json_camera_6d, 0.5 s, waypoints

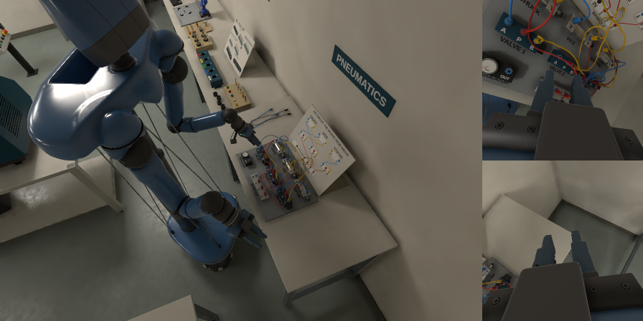R 66 280 919, 73 64 26, -49 74 -45, 26. L 81 -95 1413, 60 55 58, 55 24 -80, 26. Base. Camera 2134, -10 -57 -82
{"right": {"position": [0.066, 0.280, 0.919], "rotation": [0.483, -0.202, -0.852, -0.490, 0.744, -0.454], "gripper": 0.026}, "left": {"position": [0.081, -0.095, 1.413], "rotation": [0.580, -0.799, 0.155, 0.548, 0.243, -0.801], "gripper": 0.026}, "base": [0.000, 0.000, 0.000]}

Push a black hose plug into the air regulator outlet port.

{"right": {"position": [0.067, 0.280, 0.919], "rotation": [0.483, -0.202, -0.852, -0.490, 0.744, -0.454], "gripper": 0.026}, "left": {"position": [0.120, -0.164, 1.453], "rotation": [0.191, -0.804, 0.562, 0.744, -0.255, -0.618], "gripper": 0.026}, "base": [0.000, 0.000, 0.000]}
